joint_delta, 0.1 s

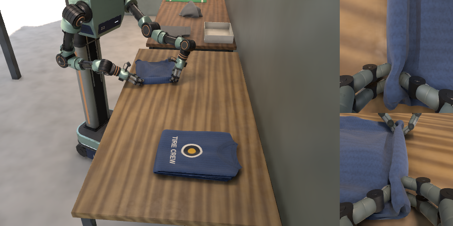R joints -30 0 129 42 -52 36, 417 -114 21, 70 53 -48, 64 -76 8, 6, tips 0 -10 140, 12 13 143, -12 13 144. L joints 55 -17 36 9 -106 -37, 575 2 22, -30 -24 -92, -60 80 -2, 6, tips 0 10 141, 12 -13 144, -12 -14 144. Torso joints 675. Base. Camera 1347 -1443 924, -39 72 -58, 88 48 0

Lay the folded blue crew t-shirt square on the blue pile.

R497493500499500494498t500499502i500499501m500499501 L504505490508500498515t500511504i500493502m500493502 B500500500
